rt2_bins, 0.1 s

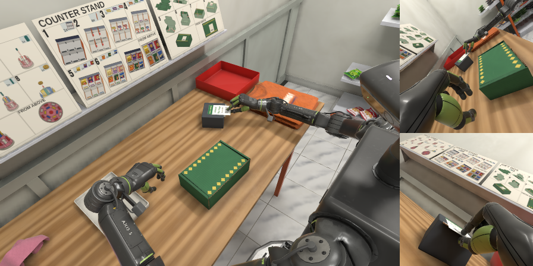R 652 -292 78, 67 48 -56, 46 33 83, 0, tips 15 37 125, 17 55 127, 6 43 74, -10 40 66, -22 39 60. L 536 254 156, 8 -33 -94, -20 92 -34, 26, tips 15 -26 124, 24 -67 126, 6 -67 125, -10 -41 65, -22 -39 59. Base. Camera 94 445 816, 53 -49 -70, -72 -69 -6

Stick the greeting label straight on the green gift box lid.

0 128 128 128 128 128 128 255 128 130 126 129 123 126 128 128 128 128 128 127 128 128 128 128 128 128 128 128 128 187 128 128 128 128 128 128 128 128 128 128 128 128 128 128 128 128 128 128
